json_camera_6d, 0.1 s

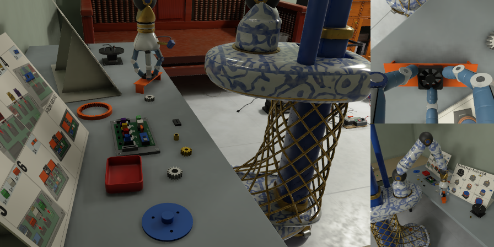R -133 -176 1147, -2 88 47, -76 29 -58, 39, tips 0 -33 146, 23 13 146, -21 12 146. Base. Camera 427, 3 -89 -46
{"arm": {"position": [-0.133, -0.176, 1.147], "rotation": [0.653, 0.364, -0.664, -0.757, 0.295, -0.583], "gripper": 0.039, "thumb": [0.000, -0.033, 0.146], "index": [0.023, 0.013, 0.146], "middle": [-0.021, 0.012, 0.146]}, "base": [0.000, 0.000, 0.000]}

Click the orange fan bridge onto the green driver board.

{"arm": {"position": [-0.133, -0.185, 1.142], "rotation": [0.654, 0.364, -0.663, -0.757, 0.296, -0.583], "gripper": 0.025, "thumb": [0.000, -0.024, 0.143], "index": [0.012, 0.007, 0.141], "middle": [-0.010, 0.006, 0.141]}, "base": [0.000, 0.000, 0.000]}
